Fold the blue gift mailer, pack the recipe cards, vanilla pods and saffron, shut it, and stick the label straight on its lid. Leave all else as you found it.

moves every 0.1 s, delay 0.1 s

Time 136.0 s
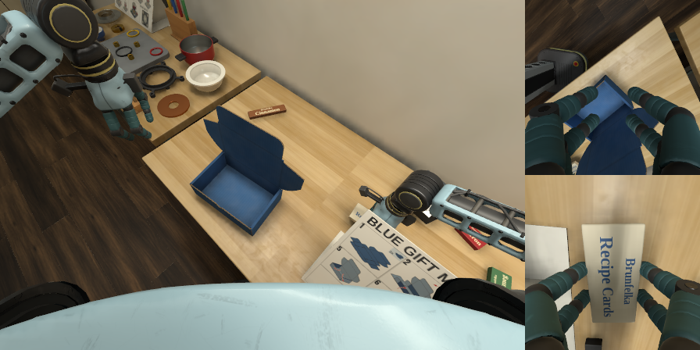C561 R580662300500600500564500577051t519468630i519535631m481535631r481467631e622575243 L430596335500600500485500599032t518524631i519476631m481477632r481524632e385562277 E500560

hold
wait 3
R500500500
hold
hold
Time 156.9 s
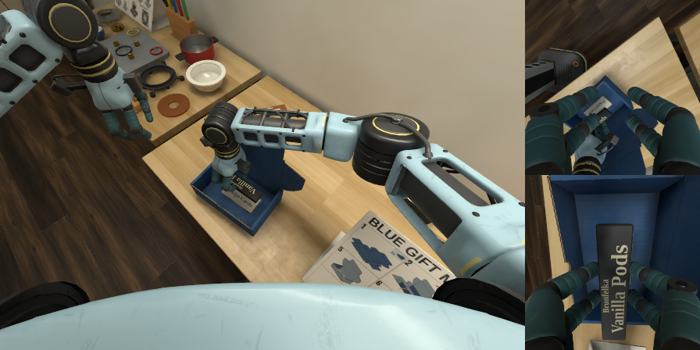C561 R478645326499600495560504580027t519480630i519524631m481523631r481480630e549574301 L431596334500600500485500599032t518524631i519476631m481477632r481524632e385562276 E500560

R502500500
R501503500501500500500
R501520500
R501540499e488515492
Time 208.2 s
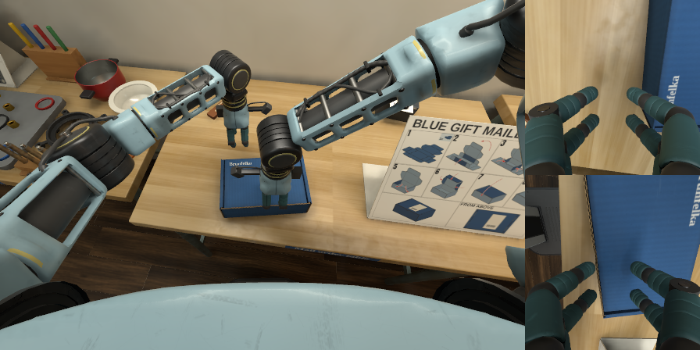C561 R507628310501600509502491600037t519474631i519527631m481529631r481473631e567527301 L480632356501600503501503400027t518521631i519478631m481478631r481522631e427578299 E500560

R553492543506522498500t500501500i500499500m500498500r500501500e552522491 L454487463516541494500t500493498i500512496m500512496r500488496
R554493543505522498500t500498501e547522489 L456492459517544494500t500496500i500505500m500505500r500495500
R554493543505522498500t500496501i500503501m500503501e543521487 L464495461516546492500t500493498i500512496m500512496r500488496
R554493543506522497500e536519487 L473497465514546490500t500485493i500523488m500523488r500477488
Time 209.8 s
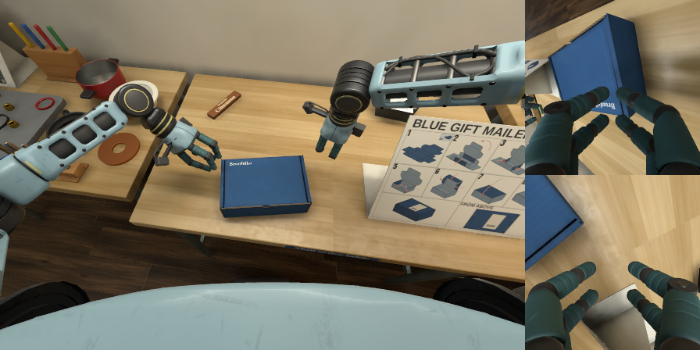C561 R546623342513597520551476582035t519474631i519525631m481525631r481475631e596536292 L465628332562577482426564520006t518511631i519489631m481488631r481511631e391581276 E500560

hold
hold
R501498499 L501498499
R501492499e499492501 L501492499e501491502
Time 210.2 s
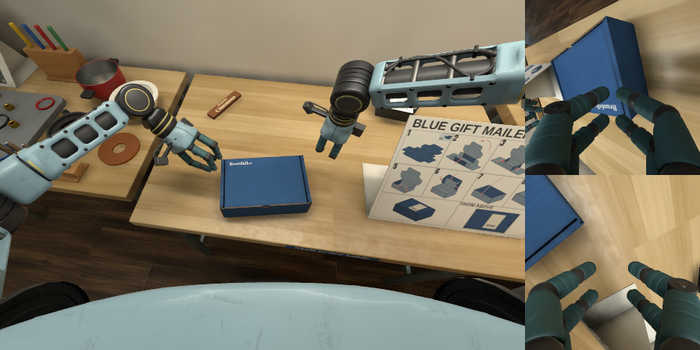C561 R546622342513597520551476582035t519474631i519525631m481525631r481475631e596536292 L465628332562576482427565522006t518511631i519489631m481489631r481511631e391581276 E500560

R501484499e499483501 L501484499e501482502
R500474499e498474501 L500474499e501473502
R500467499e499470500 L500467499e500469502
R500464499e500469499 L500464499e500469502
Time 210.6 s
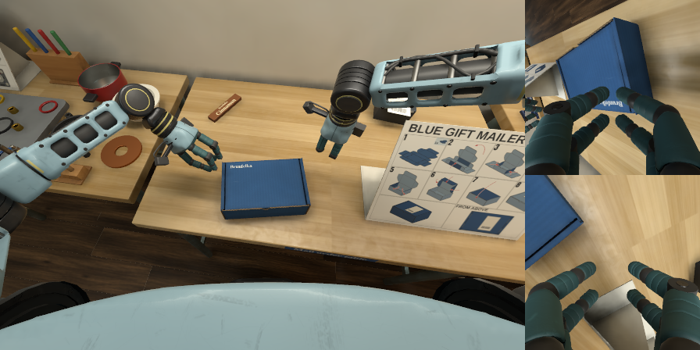C561 R546622342513597520551476582035t519474631i519525631m481525631r481475631e596537292 L465628332562576482427565521006t518511631i519489631m481489631r481511631e391581276 E500560

R500467499e500471500 L500467499e500471502
R500470499e500473500 L500470499e501473501
R500472499e499473501 L500472499e501473501
R500472499e499473501 L500472499e502473501
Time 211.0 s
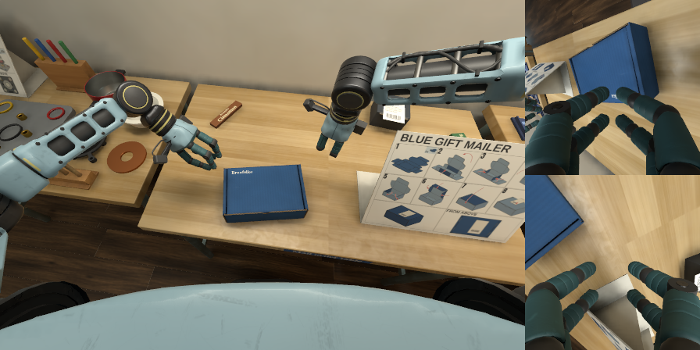C561 R546621342513597520551476582035t519474631i519525631m481525631r481475631e596536292 L465627332562576482427565521006t518511631i519489631m481489631r481511631e391581276 E500560

R501472499e499472501 L500472498e502472501
R501473499e499472501 L500473498e502472501
R501477499e498474502 L501477498e502473501
L501485499
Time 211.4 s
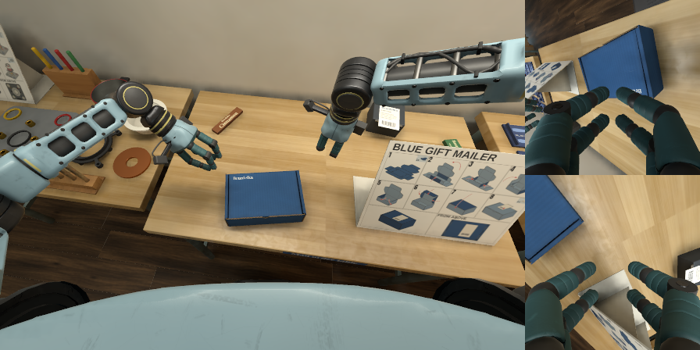C561 R546621342513597520551476582035t519474631i519525631m481525631r481475631e597536292 L465627331562576482427565522006t518511631i519489631m481489631r481511631e391581276 E500560

hold
hold
R500498499
hold
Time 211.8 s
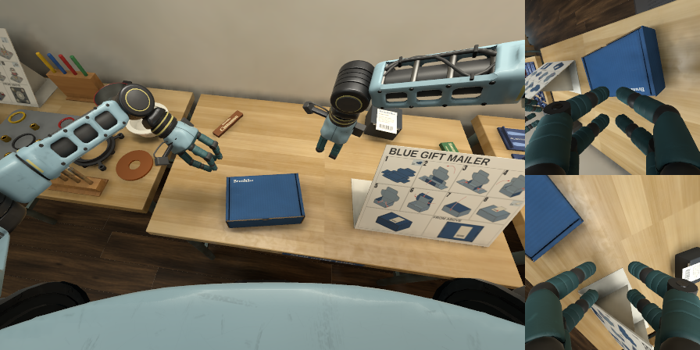C561 R546623342513597520551476582035t519474631i519525631m481525631r481475631e596535292 L465628332562576482427565521006t518511631i519489631m481489631r481511631e391580276 E500560

hold
R500499498
B500498502
B502488512
B504474527
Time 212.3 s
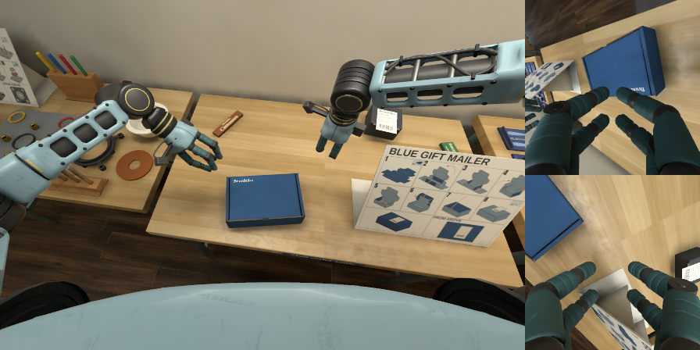C561 R546622342513597520551476582035t519474631i519525631m481525631r481475631e596535292 L465628332562576482427565521006t518511631i519489631m481489631r481511631e391580276 E500560

B507460542
B509451551
L505499499 B511446556
B510447555
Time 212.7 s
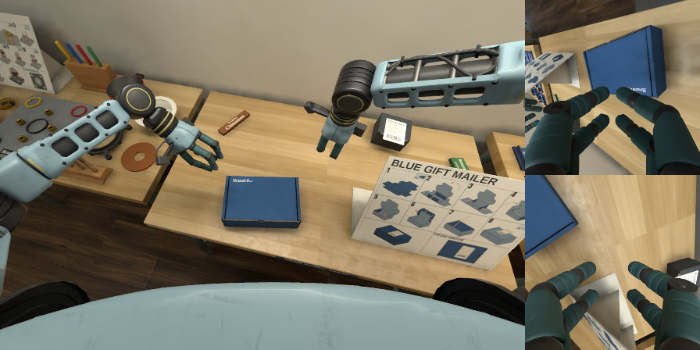C561 R547622342513597520551476582035t519474631i519525631m481525631r481475631e598536292 L466628332562576482427565521006t518511631i519489631m481489631r481511631e393580277 E500560

B509454548
B506465536
B504480521
hold
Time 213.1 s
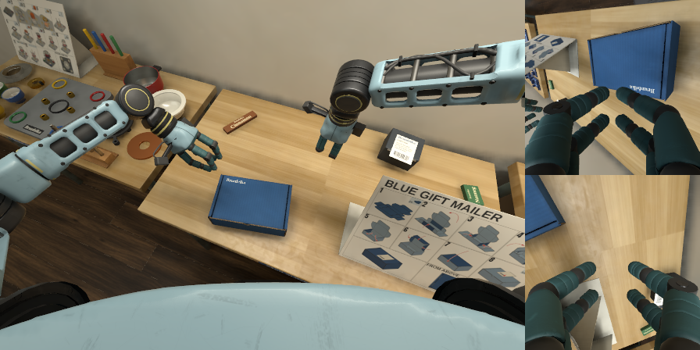C561 R545623342513597520552477582035t519474631i519525631m481525631r481475631e594535292 L464628331562576482427564521006t518511631i519489631m481489631r481511631e389580276 E500560

hold
hold
hold
hold
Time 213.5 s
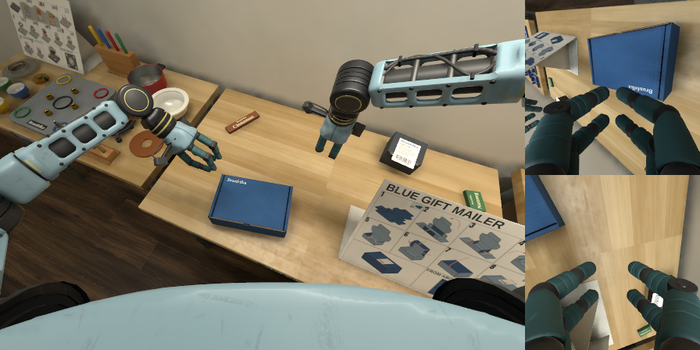C561 R546622342513597520551476582035t519474631i519525631m481525631r481475631e597535292 L465628331562576482427565521006t518511631i519489631m481489631r481511631e392580276 E500560

hold
hold
hold
hold
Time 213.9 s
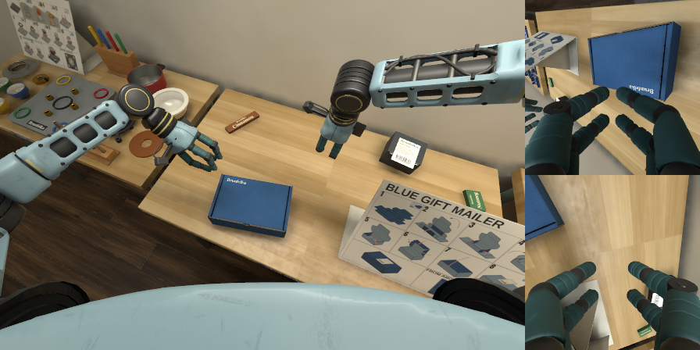C561 R546622342513597520551476582035t519474631i519525631m481525631r481475631e596535292 L465628331562576482427565521006t518511631i519489631m481489631r481511631e391580276 E500560

R521502506e515512492
R544504515501500499500
R563507521502500499500e532520478
R571507524e530519477
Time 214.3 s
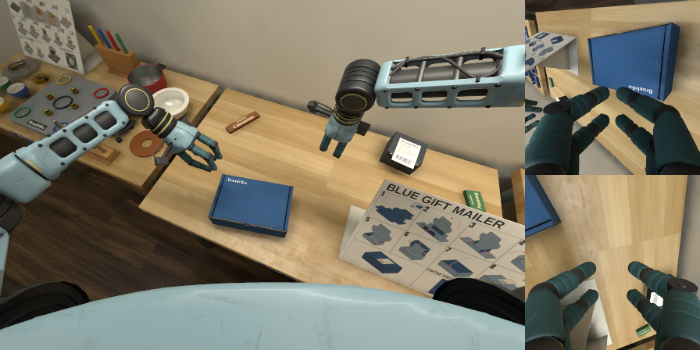C561 R551623343513597520551476583035t519474631i519525631m481525631r481475631e600538290 L465628331562576482427565521006t518511631i519489631m481489631r481511631e392580276 E500560

R572508523503500499500e526518478
R572508522503501498500
R571510518
R572514513503500497500
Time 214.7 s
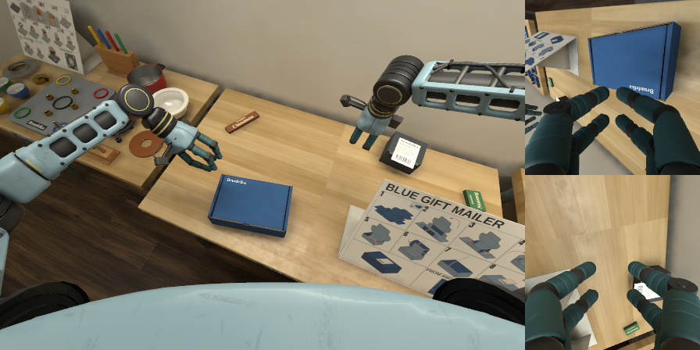C561 R572625351514597522551474582035t519474631i519525631m481525631r481475631e608543283 L465628331562576482427565521006t518511631i519489631m481489631r481511631e391580276 E500560

R572518508503500497500
R573521502503500497500
R572523499503500498500
R569525496504500498500
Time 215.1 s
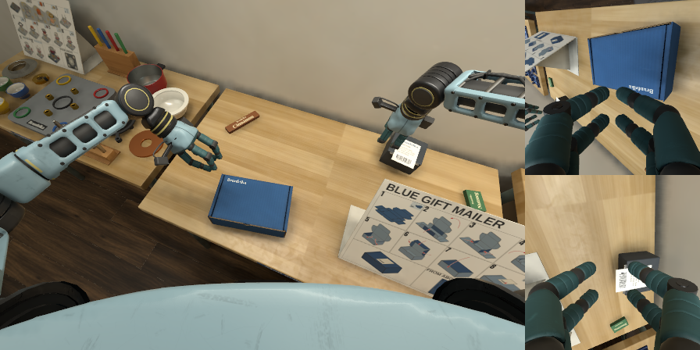C561 R596631355516596524551471581035t519474631i519525631m481525631r481475631e614547276 L465628331562576482427565521006t518511631i519489631m481489631r481511631e391580276 E500560

R559533494507500496500
R547544492509501494500
R527557490513501491500e501527495
R510562489514500491500e497529500
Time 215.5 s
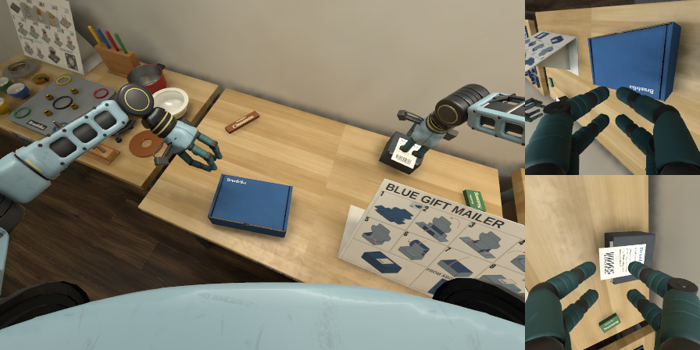C561 R616641354519594530550465579035t519474631i519525631m481525631r481475631e617552271 L465628332562576482427565521006t518511631i519489631m481489631r481511631e391580276 E500560

R499548490512499493500e496523503
R495528493
hold
R496502498
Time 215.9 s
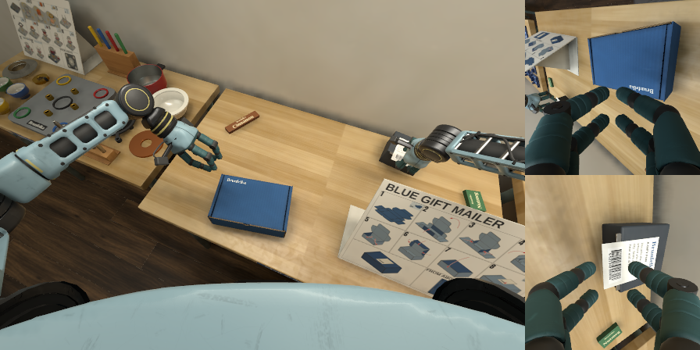C561 R619657352527587541546451574035t519474631i519525631m481525631r481475631e616560271 L465628331562576482427565521006t518511631i519489631m481489631r481511631e391580276 E500560

hold
hold
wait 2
R498499499
hold
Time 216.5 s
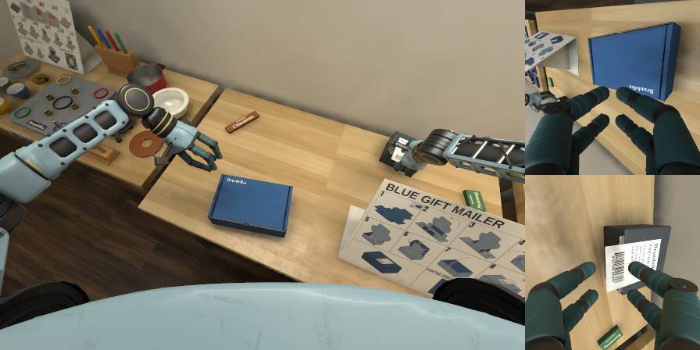C561 R618658352527587542546450574035t519474631i519525631m481525631r481475631e616560271 L465628332562576482427565521006t518511631i519489631m481489631r481511631e391580276 E500560

R498499499
hold
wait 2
R501510500
R503521502
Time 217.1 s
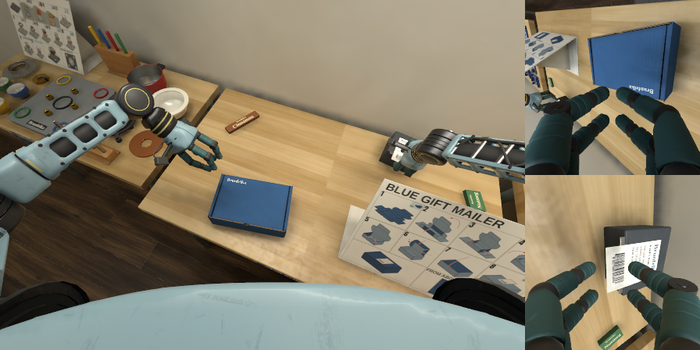C561 R618658352527587542546450574035t519474631i519525631m481525631r481475631e616560272 L465628332562576482427565521006t518511631i519489631m481489631r481511631e391580276 E500560

R506527505
R508524509501500500500
R510516513
R510507515
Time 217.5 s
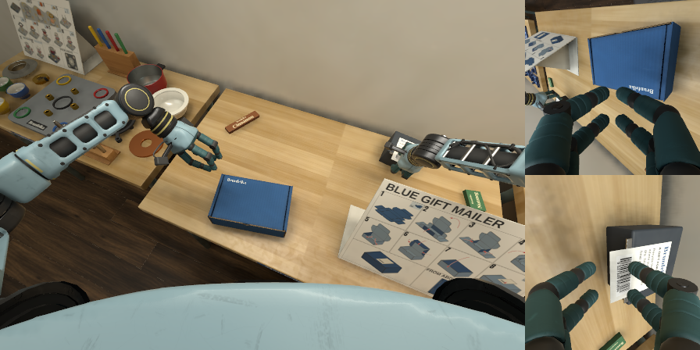C561 R620665353527587542546451574035t519474631i519525631m481525631r481475631e613564275 L465628332562576482427565521006t518511631i519489631m481489631r481511631e391580276 E500560

R508502512
R504499507
hold
hold
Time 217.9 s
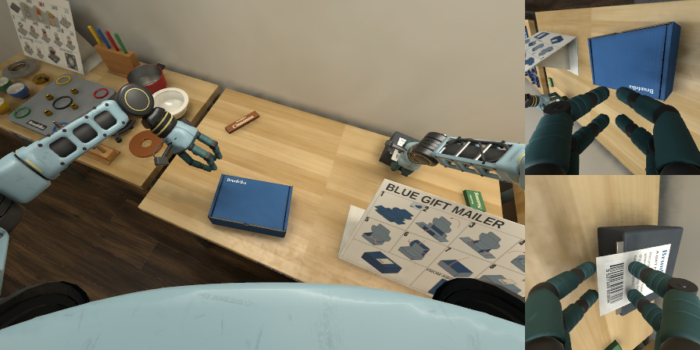C561 R623667357527587542546450573035t519474631i519525631m481525631r481475631e610566278 L465628331562576482427565521006t518511631i519489631m481489631r481511631e391580276 E500560

hold
R499497499t500505500i500495500m500495500r500505500
R500495499
R500493499t500505500i500495500r500505500
R500493499t500505500i500495500m500495500r500505500
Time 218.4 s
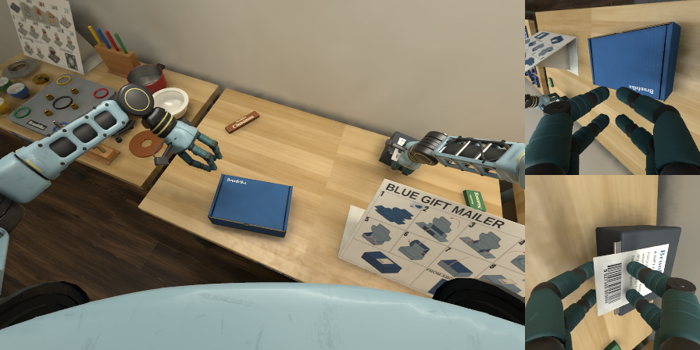C561 R623666358527587542546450573028t519478631i519522631m481522631r481478631e610566278 L465628331562576482427565521006t518511631i519489631m481489631r481511631e391580276 E500560

R500492499t500505500i500495500m500495500r500505500
R500492499t500505500i500495500r500505500
R500492499t500505500i500495500m500495500r500505500
R499492499t500505500i500495500m500495500r500505500
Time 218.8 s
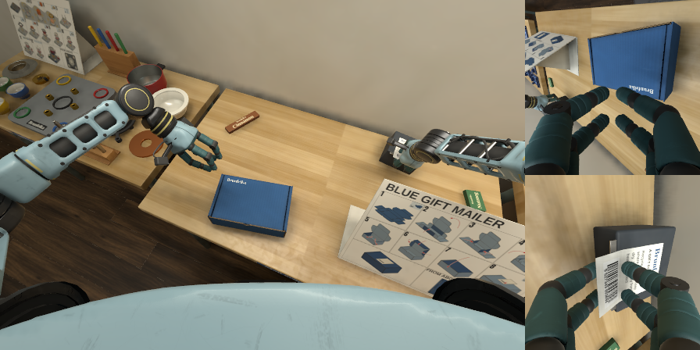C561 R623664358527587542546450573017t519483631i519517631m481517631r481483631e611565278 L465628331562576482427565521006t518511631i519489631m481489631r481511631e391580276 E500560

R499492499t500505500i500495500r500505500
R499493499t500505500i500495500m500495500r500505500
R499494498t500505500i500495500m500495500r500505500
Rt500505500i500495500r500505500
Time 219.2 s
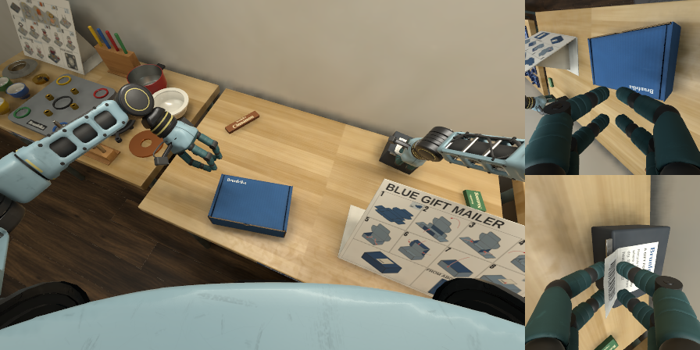C561 R623662358527587542546450573006t519489631i519511631m481512631r481488631e612564277 L465628331562576482427565521006t518511631i519489631m481489631r481511631e391580276 E500560

R499497497t500505500i500495500m500495500r500505500
R499499497i500495500m500495500r500505500
Rt500501499i500498499m500497500r500502500
Rt500504498i500493497m500495498r500505498
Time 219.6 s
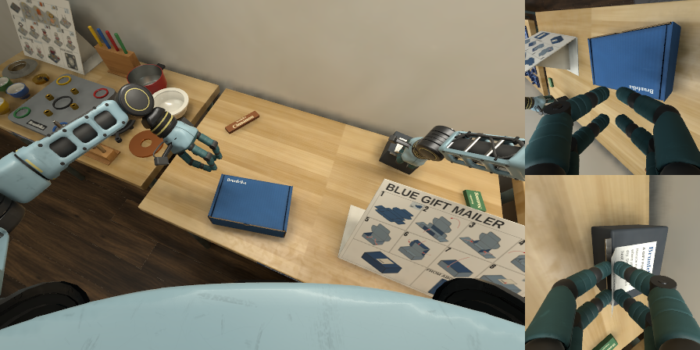C561 R623661358527587542546450573000t519493632i519508632m481508631r481493631e613563276 L465628331562576482427565521006t518511631i519489631m481489631r481511631e391580276 E500560

Rt500508496i500489494m500491495r500509495
Rt500510495i500486493m500488493r500512493
hold
hold
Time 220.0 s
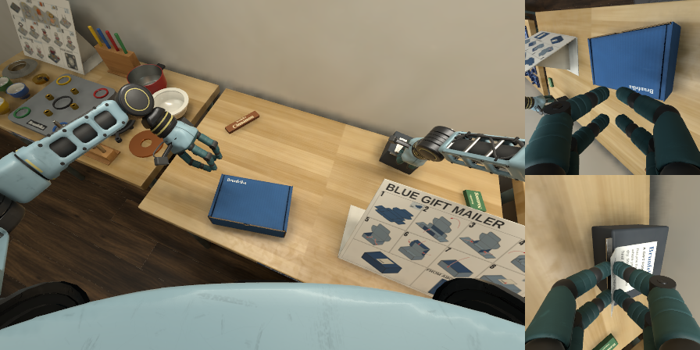C561 R623661357527587542546450573000t519494631i519507631m481507631r481495631e613563276 L465628331562576482427565521006t518511631i519489631m481489631r481511631e391580276 E500560

Ri500487494m500489495
hold
R498494498 L501511498
R498485496 L504531497
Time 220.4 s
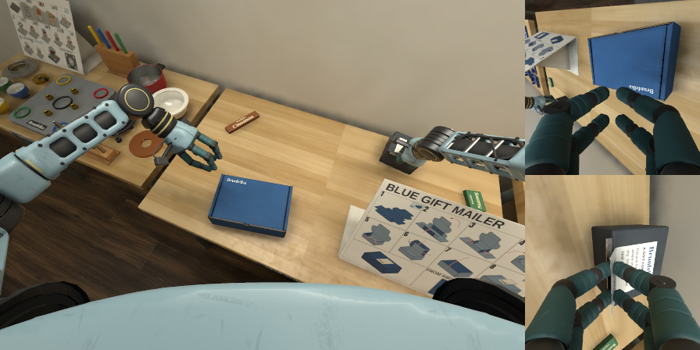C561 R623662357527587542546450573000t519495631i519507631m481507630r481495630e613563276 L465628331562576482427565521006t518511631i519489631m481489631r481511631e391580276 E500560

R498475496 L506550495
R498467497e509483491 L507562494
R500462501 L506555494
R502459504 L504537496501499500500
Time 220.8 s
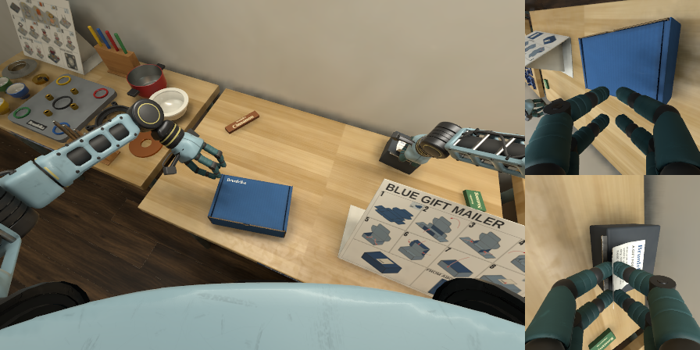C561 R622654357527586542546450573000t519495630i519507631m481507630r481495630e616559273 L467643331562576481427565521006t518511631i519489631m481489631r481511631e395587276 E500560

R501457506
R498454506
R485456505502499500500
R465462503504498499500
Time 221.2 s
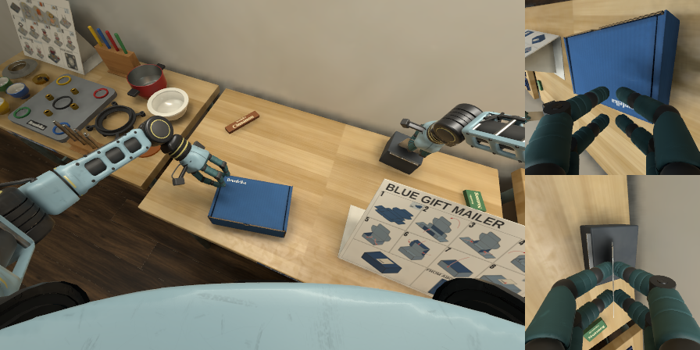C561 R622641359527586542546450573000t519495630i519507631m481507630r481495630e618554269 L468650330563576482427565521006t518511631i519489631m481489631r481511631e396588275 E500560

R447468502506497498500e500490502
R435473501506497497500
R431476500507496497500
R429479498507496497500
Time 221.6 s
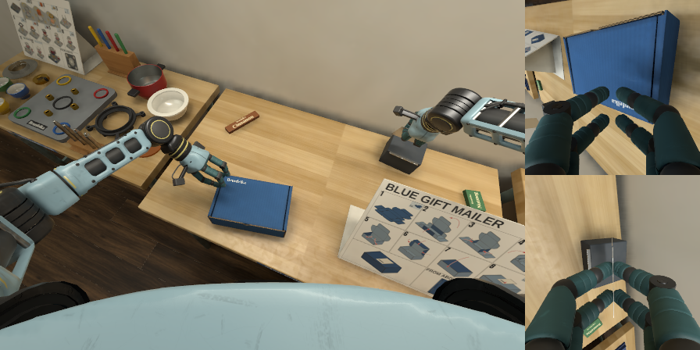C561 R609631360527584547543445572000t519495630i519507631m481507630r481495630e618552269 L468650330562576482427565521006t518511631i519489631m481489631r481511631e396588276 E500560

R429482494508495497500
R429488487509495497500t500507497m500488494r500510495e488500520 L500499498
R430493481509495497500e486501521
R431499476510495497500e483504524
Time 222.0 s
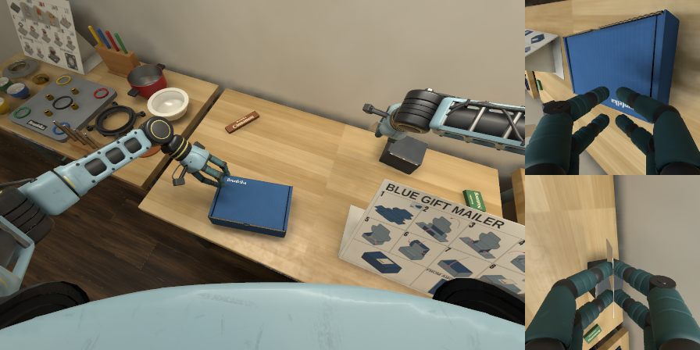C561 R587625359528579555538438569000t519495630i519507631m481507630r481495630e616551273 L468650330562576482427565521006t518511631i519489631m481489631r481511631e396588275 E500560

R431502473510494497500e479508527
R432505471510494496500e475512530
R432505471510494496500e470514533
R432506470510494496500e462517536
